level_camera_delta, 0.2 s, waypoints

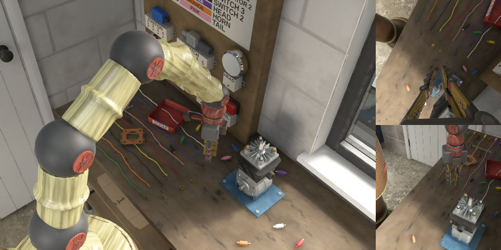R 91 1106 897, 0 100 1, 22 -1 98, 19. Base. Camera 1306, 1 73 68, 100 -2 0

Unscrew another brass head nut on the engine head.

R533453502500546500499 B500500500
